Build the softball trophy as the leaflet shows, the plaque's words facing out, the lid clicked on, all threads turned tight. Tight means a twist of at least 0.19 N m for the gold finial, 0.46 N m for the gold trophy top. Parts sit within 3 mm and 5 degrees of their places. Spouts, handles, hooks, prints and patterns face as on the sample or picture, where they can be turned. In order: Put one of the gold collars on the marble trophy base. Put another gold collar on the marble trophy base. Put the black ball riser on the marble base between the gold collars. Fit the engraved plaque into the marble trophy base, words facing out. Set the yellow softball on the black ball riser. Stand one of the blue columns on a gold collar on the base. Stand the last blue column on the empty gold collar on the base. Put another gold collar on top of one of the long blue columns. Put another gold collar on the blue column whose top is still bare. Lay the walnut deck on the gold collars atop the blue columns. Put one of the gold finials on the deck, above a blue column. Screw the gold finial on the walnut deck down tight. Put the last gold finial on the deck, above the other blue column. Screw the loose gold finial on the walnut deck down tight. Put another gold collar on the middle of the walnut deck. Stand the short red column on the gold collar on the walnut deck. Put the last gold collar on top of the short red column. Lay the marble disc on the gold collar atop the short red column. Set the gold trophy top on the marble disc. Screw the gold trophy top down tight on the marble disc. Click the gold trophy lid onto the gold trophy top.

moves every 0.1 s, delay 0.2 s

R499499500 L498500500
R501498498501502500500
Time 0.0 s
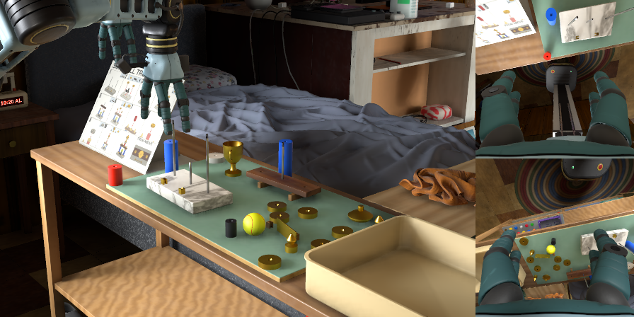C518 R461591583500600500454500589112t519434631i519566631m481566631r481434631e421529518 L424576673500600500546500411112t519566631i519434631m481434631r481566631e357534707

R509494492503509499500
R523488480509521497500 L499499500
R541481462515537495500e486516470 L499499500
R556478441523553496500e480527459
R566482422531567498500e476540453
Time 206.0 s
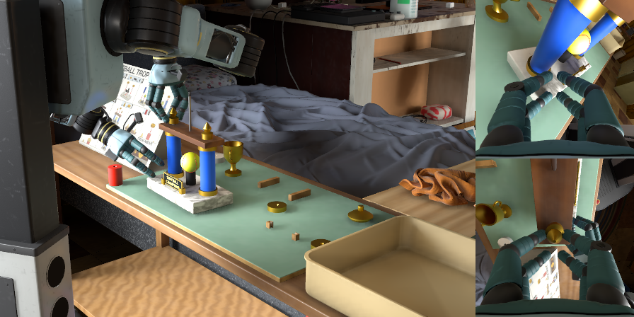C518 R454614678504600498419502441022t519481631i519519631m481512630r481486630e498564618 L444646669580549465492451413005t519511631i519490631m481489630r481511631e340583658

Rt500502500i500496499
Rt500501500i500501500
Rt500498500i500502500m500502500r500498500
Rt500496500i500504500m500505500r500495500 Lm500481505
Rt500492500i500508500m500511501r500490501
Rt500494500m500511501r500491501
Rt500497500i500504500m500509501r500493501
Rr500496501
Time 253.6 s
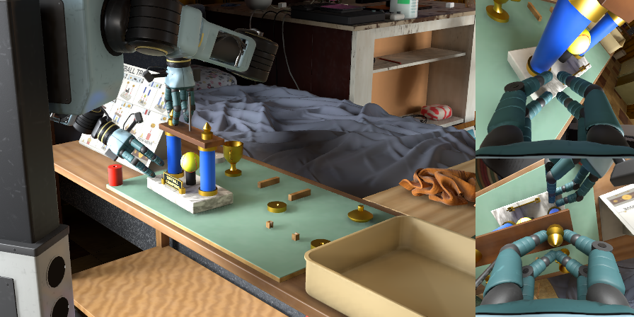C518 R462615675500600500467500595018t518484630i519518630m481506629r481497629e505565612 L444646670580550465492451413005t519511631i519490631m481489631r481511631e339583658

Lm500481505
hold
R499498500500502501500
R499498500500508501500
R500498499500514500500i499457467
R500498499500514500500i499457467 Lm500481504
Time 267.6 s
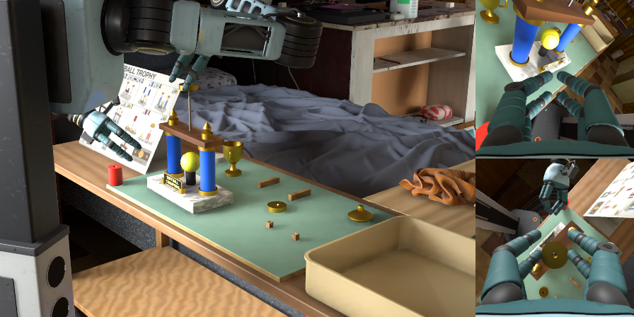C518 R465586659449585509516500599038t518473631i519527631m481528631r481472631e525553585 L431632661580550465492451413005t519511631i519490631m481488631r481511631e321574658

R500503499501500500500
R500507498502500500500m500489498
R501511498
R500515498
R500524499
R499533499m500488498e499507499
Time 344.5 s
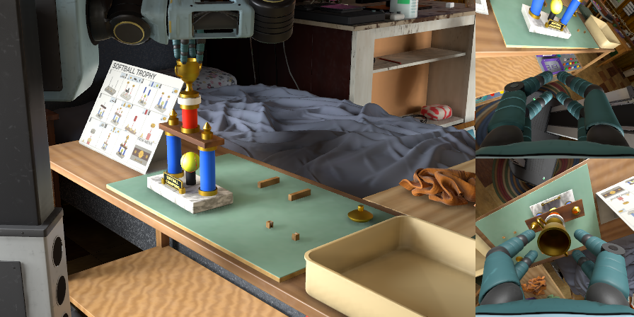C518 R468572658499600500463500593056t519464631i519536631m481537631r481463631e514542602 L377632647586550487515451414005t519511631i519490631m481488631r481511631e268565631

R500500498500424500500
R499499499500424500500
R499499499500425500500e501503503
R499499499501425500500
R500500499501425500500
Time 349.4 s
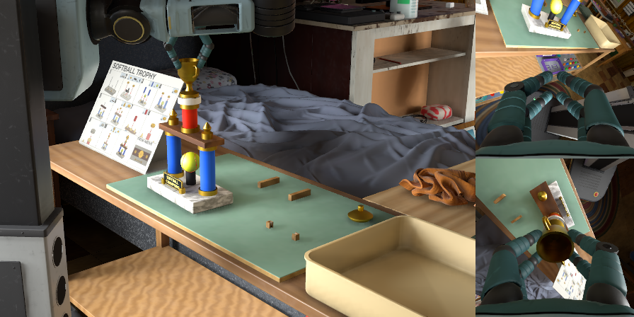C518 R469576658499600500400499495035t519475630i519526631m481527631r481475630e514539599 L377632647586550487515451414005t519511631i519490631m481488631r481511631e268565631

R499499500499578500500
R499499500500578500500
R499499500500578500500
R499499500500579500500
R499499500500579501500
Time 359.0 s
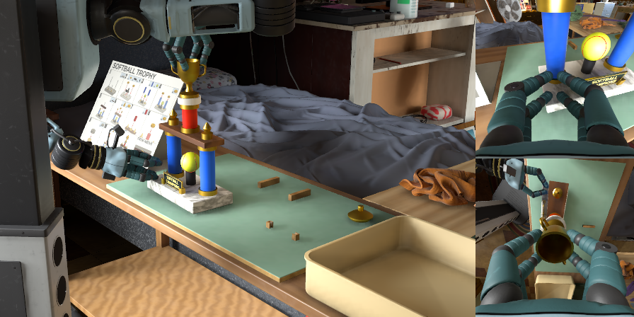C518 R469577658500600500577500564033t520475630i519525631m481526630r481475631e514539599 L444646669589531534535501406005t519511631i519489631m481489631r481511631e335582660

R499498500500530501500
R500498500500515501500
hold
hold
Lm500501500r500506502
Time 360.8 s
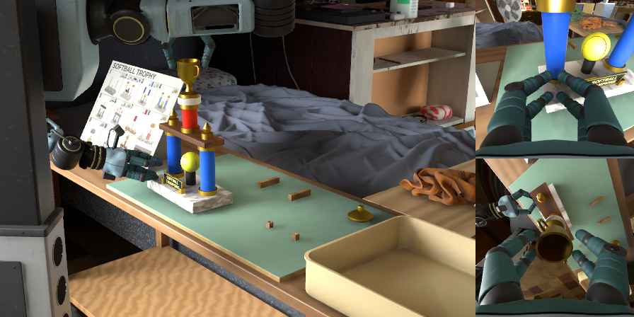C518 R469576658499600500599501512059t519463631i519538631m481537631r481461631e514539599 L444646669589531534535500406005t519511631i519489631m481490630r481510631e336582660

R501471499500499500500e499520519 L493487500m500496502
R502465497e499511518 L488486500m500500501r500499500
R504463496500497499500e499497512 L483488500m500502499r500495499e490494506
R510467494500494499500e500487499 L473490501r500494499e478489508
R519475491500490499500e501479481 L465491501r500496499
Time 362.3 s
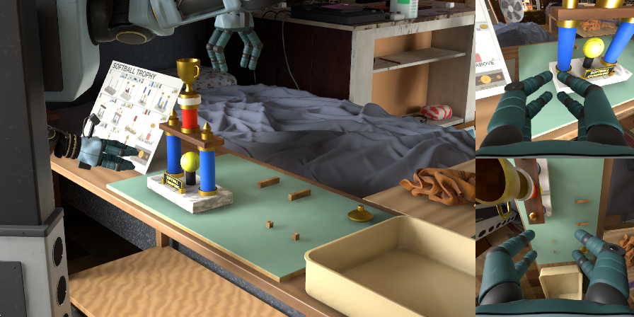C518 R498578648499600500583501555058t519463631i519537631m481537631r481463631e507523572 L429640670589531533535500406005t519511631i519489631m481489631r481512631e321575665

R555546478500474499500
R555546478501474499500e501507498
R555546478500474498500
R555546479500473498500
R555546479500473498500
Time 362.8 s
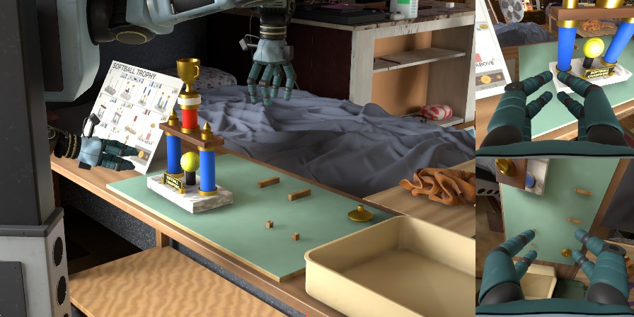C518 R519595640498600500560501580058t519463631i519537631m481537631r481463631e505523567 L429640670589531533535500406005t519511631i519489631m481489631r481512631e321575665

R555546479500473499500
R555546479500473499500
R554546479500474499500
R554546480500474498500
R554546480500474498500
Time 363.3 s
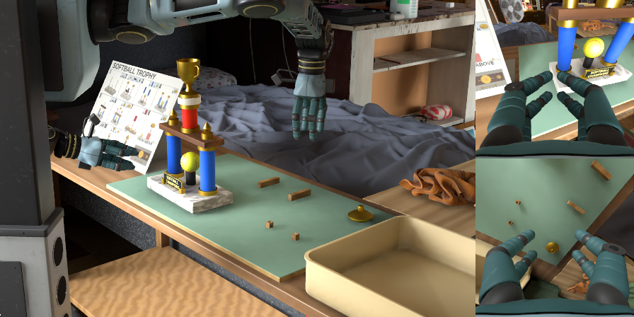C518 R540613632498600500529500596058t519463631i519537631m481537631r481463631e507527571 L429640670589531533535500406005t519511631i519489631m481489631r481512631e321575665

R554545481500474499500
R552544481500474499500
R547539484500477499500
R539533487501480498500
R527526492500486498500
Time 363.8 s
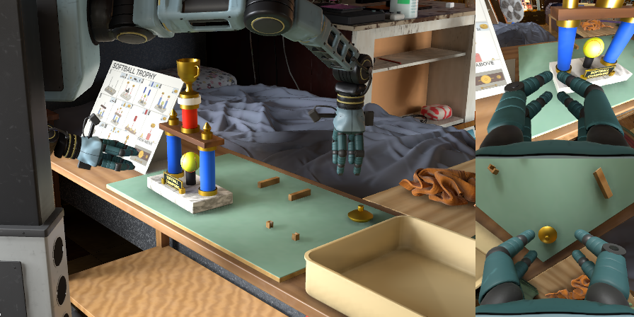C518 R561631624498600500497500600058t519463631i519537631m481537631r481463631e512536581 L429640670589531533535500406005t519511631i519489631m481489631r481512631e321575665

R516521496500491498500
R507514499
hold
hold
hold
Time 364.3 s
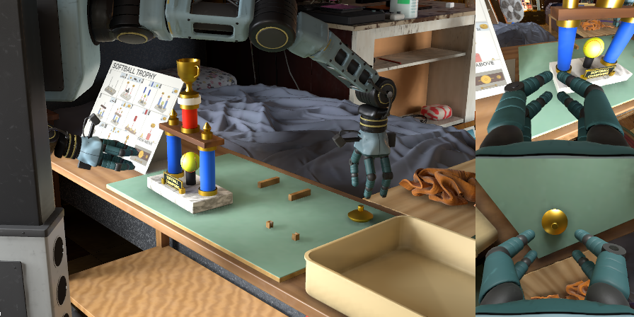C518 R572641621499600500478500598058t519463631i519537631m481537631r481463631e514545593 L429640670589531533535500406005t519511631i519489631m481489631r481512631e321575665

hold
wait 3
R498499500 L497499500
hold
hold
hold
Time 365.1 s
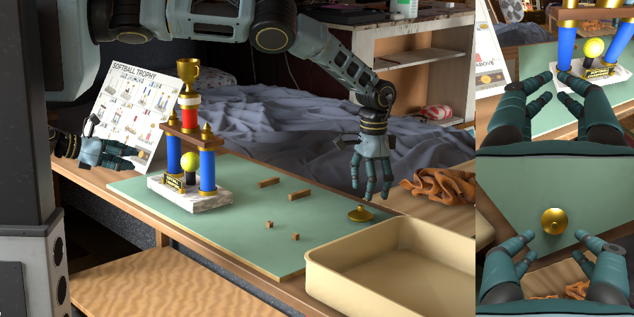C518 R573642621500600500478500597058t519463631i519537631m481537631r481463631e514545594 L429640670589531533535500406005t519511631i519489631m481489631r481512631e321575665

hold
R498506499t500505500i500495500m500495500r500505500
R498513499t500512500i500488500m500488500r500512500
R498520499t500512500i500488500m500488500r500512500
R498522499501500499500t500507500i500489500m500489500r500511500
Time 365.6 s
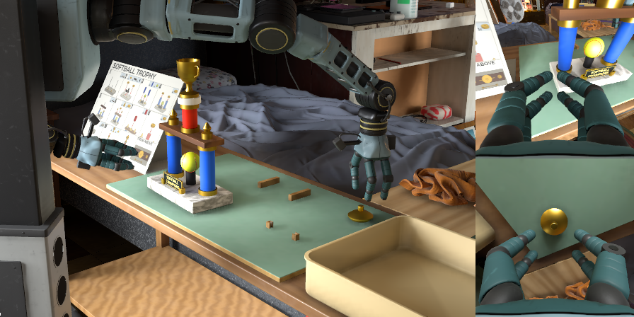C518 R572643621500600500478500597053t519466631i519535631m481535631r481465631e514545594 L428640670589531533535500406005t519511631i519489631m481489631r481512631e321575665

R499520499t500508498i500487497m500487497r500513497
R499516499t500503500i500496500m500497500r500503500
R498510499t500510497i500486496m500486496r500514496
R498505499t500520493i500473488m500473488r500527488
Rt500498501i500503501m500503501r500498501
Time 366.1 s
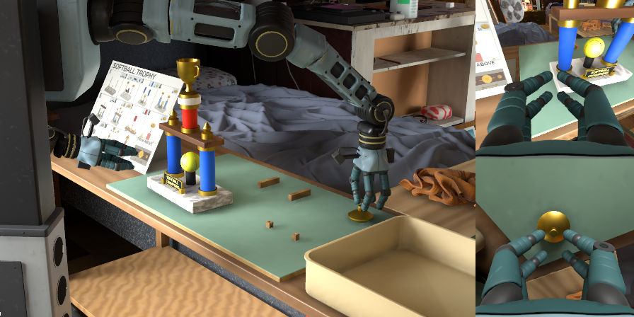C518 R572651621500600501478499597025t519479630i519520630m481520630r481479630e514550599 L429640670589531533535500406005t519511631i519489631m481489631r481512631e321575665

Ri500511504m500511504
Rt500490503i500514504
Rt500495501i500508502
Rt500504500i500496500m500497501r500502501
Rt500505500i500495500m500496500r500503501
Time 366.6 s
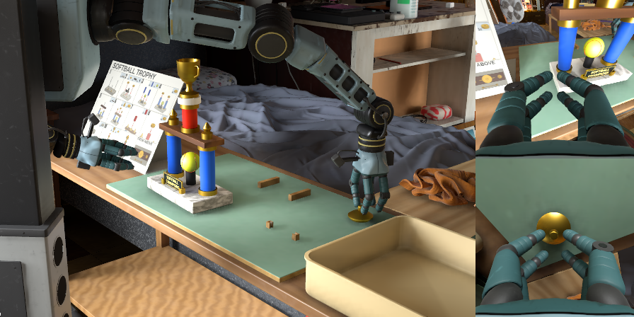C518 R572652621500600501478499597028t519478631i519521631m481520631r481480630e514551600 L429640670589531533535500406005t519511631i519489631m481489631r481512631e321575665

Rt500505500i500495500m500495500r500504501
Rt500505500i500495500m500495500r500504500
Rt500505500i500495500m500495500r500505500
Rt500505500i500495500m500495500r500505500
Rt500505500i500495500m500495500r500505500
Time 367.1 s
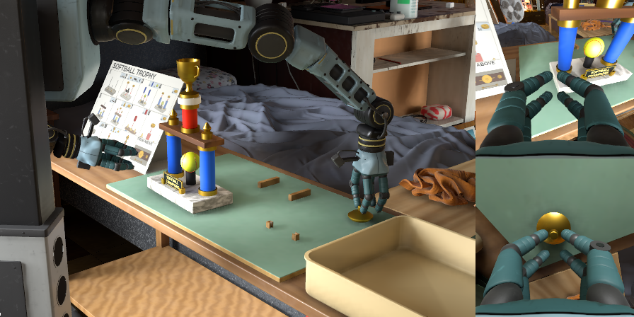C518 R572652621500600501478499597016t519484631i519516631m481515631r481484631e514551600 L429640670589531533535500406005t519511631i519489631m481489631r481512631e321575665

Rt500505500i500495500m500495500r500505500
Rt500500499i500500499m500495500r500505500
Rt500499499i500500499m500495500r500505500
Rm500495500r500505500
R499499499t500508498i500488496m500491496r500509496
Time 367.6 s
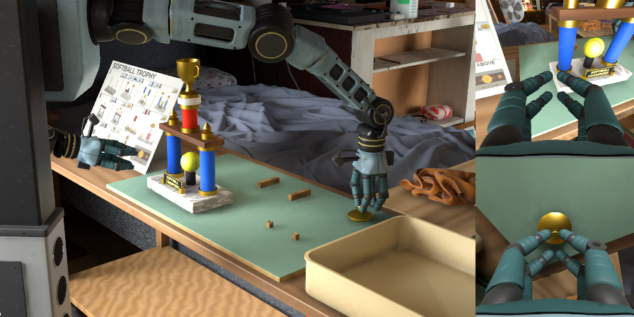C518 R572652621500600501478499597011t519487631i519514632m481508631r481491631e514551600 L428640670589531533535500406005t519511631i519489631m481489631r481512631e321575665

Rt500520490i500470484m500475483r500526483
Rt500530482i500458469m500462467r500538467
R498497499t500531479i500456464m500461463r500540463
R498489499
R498477499t500529481r500539464
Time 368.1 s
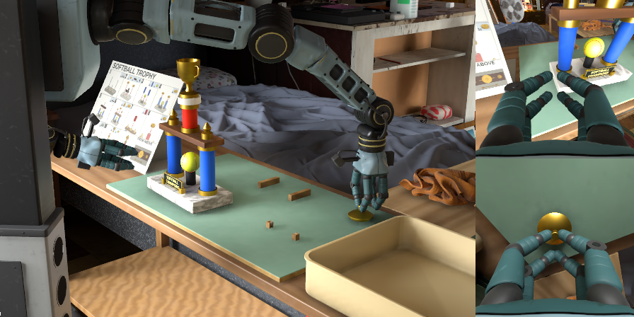C518 R572652621500600501478499597006t519490630i519512631m481504630r481495630e514551600 L429640670589531533535500406005t519511631i519489631m481489631r481512631e321575665

R498460500i500456463
R497445500500499501500
R495434502
R493427503500498500500
R490424507500497500500
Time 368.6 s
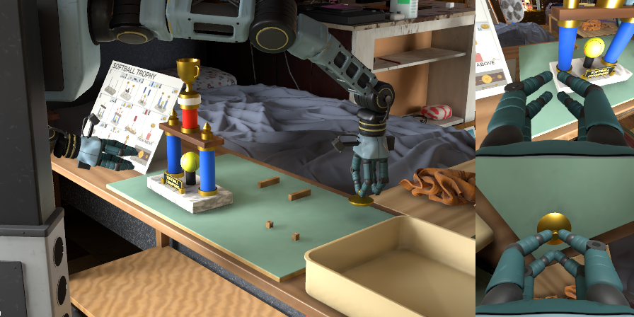C518 R572641621500600501477499597006t519490629i519512631m481504630r481495630e514545593 L429640670589531533535500406005t519511631i519489631m481489631r481512631e321575665

R485424511500496499500
R478427517500494500500e491482472
R471432522500493500500
R463440528500491500500
R456448533500489501500
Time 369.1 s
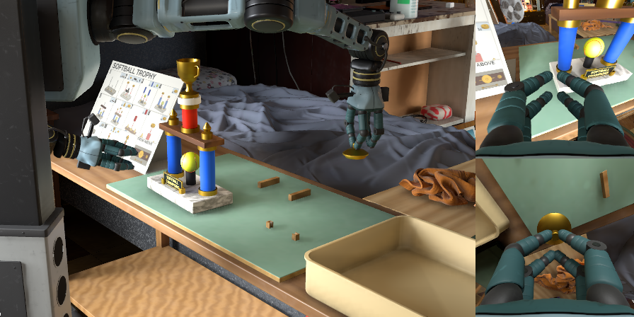C518 R567613626500600501473499596006t519490629i519512631m481504630r481495630e511534579 L429640670589531533535500406005t519511631i519489631m481489631r481512631e321575665

R449455535500487501500
R444460536500487501500
R440462533500487501500
R437464531500487501500
R435465529500487501500
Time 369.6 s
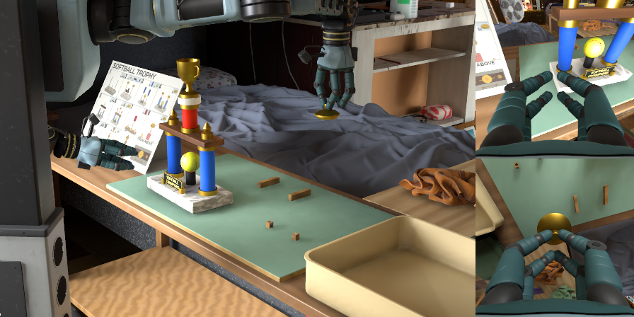C518 R550595638501600501459500591006t519490629i519512631m481504630r481495630e509530573 L429640670589531533535500406005t519511631i519489631m481489631r481512631e321575665

R434466527500487501500
R433467524500488502500e504505508
R432467522500488502500
R430468521500488502500
R430468519500488501500
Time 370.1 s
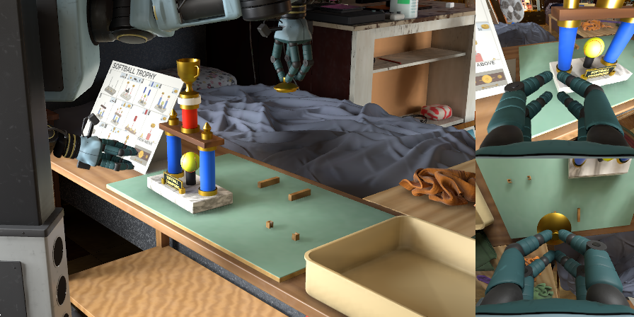C518 R527582649501600501445500584006t519490629i519512631m481504630r481495630e509529573 L428640670589531533535500406005t519511631i519489631m481489631r481512631e321575665

R429469518500488501500
R428469516500489501500
R428470515499489502500
R428471514499489502500t500528482i500456462
R430472513499489502500
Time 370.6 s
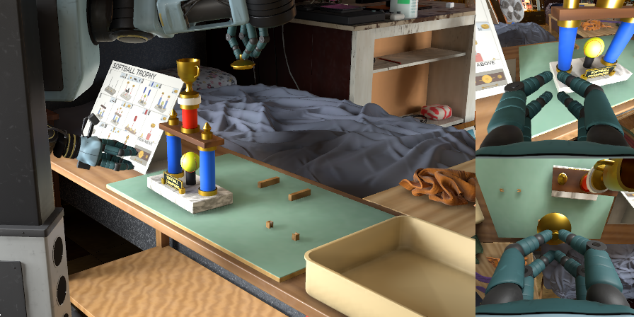C518 R501570656501600501434500575006t519490629i519512631m481504630r481495630e512532581 L429640670589531533535500406005t519511631i519489631m481489631r481512631e321575665

R433475511500490501500
R443483508500492501500
R454494506500493501500
R469506503
R482515501
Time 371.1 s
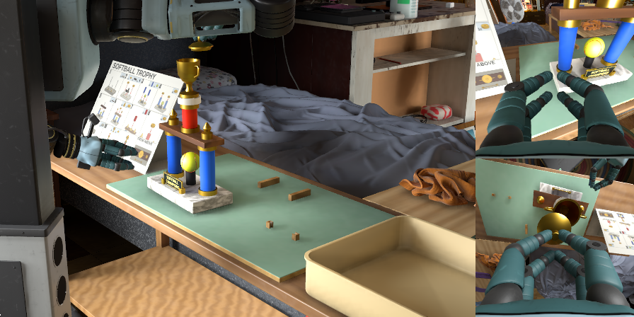C518 R477561661501600501425500566006t519490629i519512631m481504630r481495630e514539601 L428640670589531533535500406005t519511631i519489631m481489631r481512631e321575665

R491514499
hold
R498504499
hold
hold
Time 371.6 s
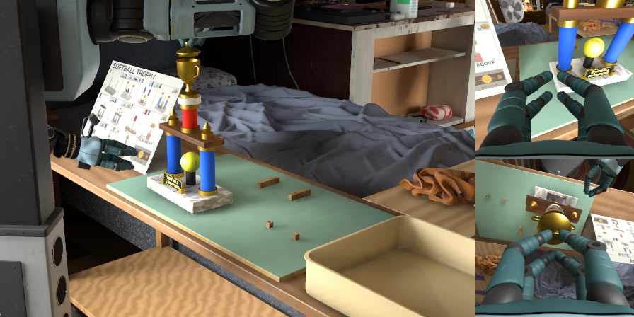C518 R471565662500600501423499564006t519490629i519512631m481504630r481495630e514541606 L429640670589531533535500406005t519511631i519489631m481489631r481512631e321575665

hold
hold
hold
R499499498
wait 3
R499501497502500502500
R499503496503500504500
R499505496504500505500
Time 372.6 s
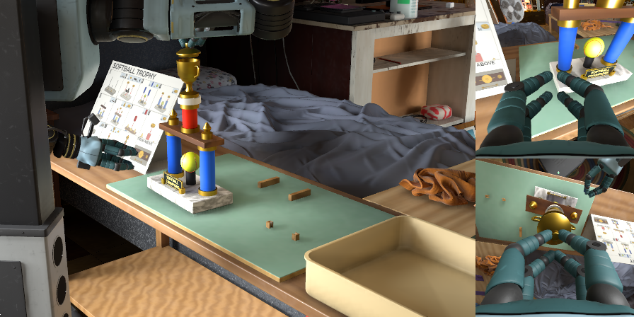C518 R471565662500600501423499564006t519490629i519512631m481504630r481495630e514541606 L429640670589531533535500406005t519511631i519489631m481489631r481512631e321575665

R500507497t499528483i500456461
R499509498
R499509499
hold
R499503499
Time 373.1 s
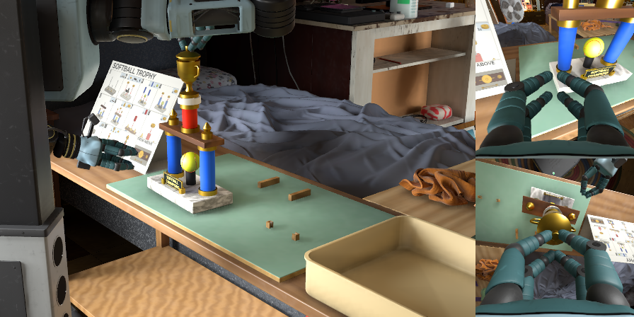C518 R472567661495600504423493564006t518490629i519512631m481504630r481495630e514538600 L429640670589531533535500406005t519511631i519489631m481489631r481512631e321575665

hold
hold
hold
R499503499
R499506499
R499509499
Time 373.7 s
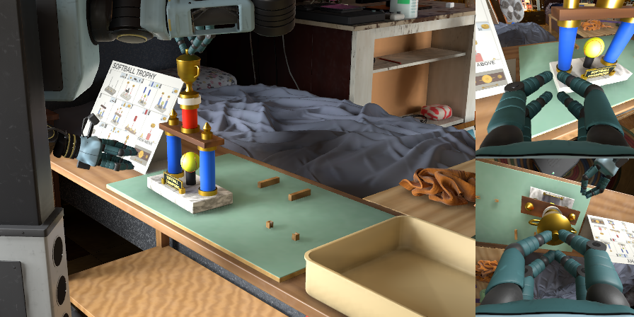C518 R472569661495600504423493564006t518490629i519512631m481504630r481495630e514538598 L428640670589531533535500406005t519511631i519489631m481489631r481512631e321575665

R499511499
Rt501529481i500457464
hold
hold
L500500500
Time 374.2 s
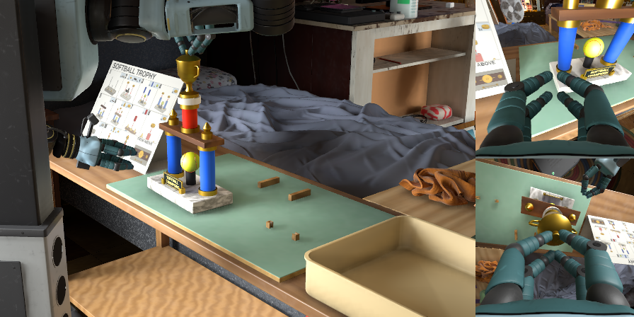C518 R472569661495600504423493564005t518491629i519512631m481504630r481495630e514538598 L428640670589531533535500406005t519511631i519489631m481489631r481512631e321575665

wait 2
R499506500t501524486i500461472m500466472r500534472
R499503499t501519491i500467480m500473480r500528480
R499500499t501514495i500474487m500479487r500521487
R498497499t501511496i500478490m500483490r500517490
Rt500510497i500481492m500486492r500514492
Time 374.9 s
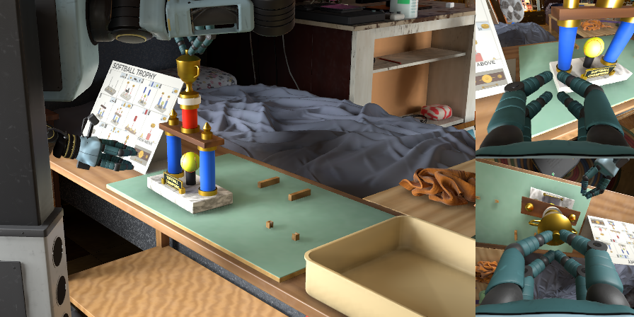C518 R472569661494600504423493564006t518491629i519513631m481504630r481495630e514538598 L428640670589531533535500406005t519511631i519489631m481489631r481512631e321575665

Rt500509497i500483493m500488493r500513493
Rt500508497i500485494m500489494r500511494
Ri500486494m500490495r500510495
R499499499t500507497m500491495r500509495
Ri500487495m500491496r500509496
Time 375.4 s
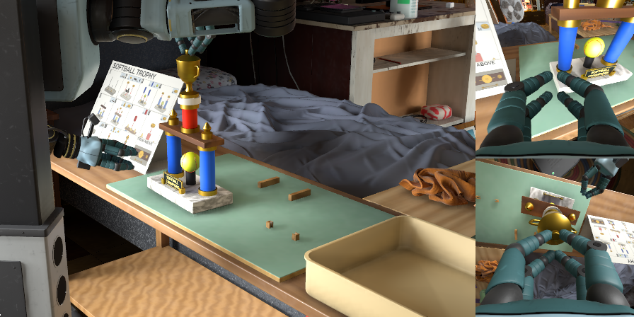C518 R472569661495600504423493564008t518489630i519513631m481505630r481494630e514538599 L429640670589531533535500406005t519511631i519489631m481489631r481512631e321575665

Rt500505498i500491497m500494497r500507497 L497500500t500506500i500494500m500494500r500505500
Rt500502499i500497499m500498499r500502499 L490500504t500517500i500482500m500483500r500516500
R499498499t500499500i500501500m500501500r500499500 L480500510
R499492499t500497500i500503500m500503500r500497500 L466499519t500511500i500488500
R502486499t500495500i500505500m500505500r500495500 L456499524e458493494
R512485498t500490500i500509499m500513500r500488500 L456499524e458495491
R524490497t500493501i500505500m500512501 L462500520
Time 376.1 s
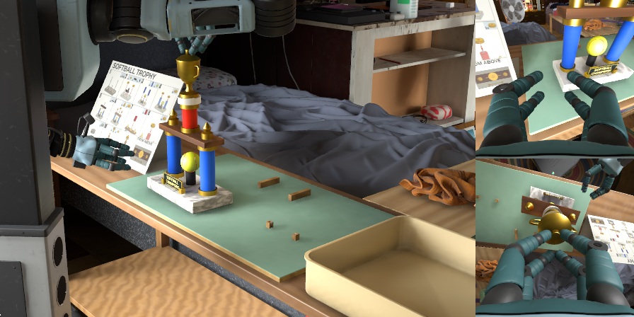C518 R472568661495600504423493564012t518488630i519516632m481507630r481492630e514538599 L424640673589531533535500406037t519527631i519474631m481474631r481526632e317574665

R542496495r500491501e499491472 L476500513
R557501494 L487500506
R568503494i500499500m500502500
R574504494
R576505493m500501500r500499500
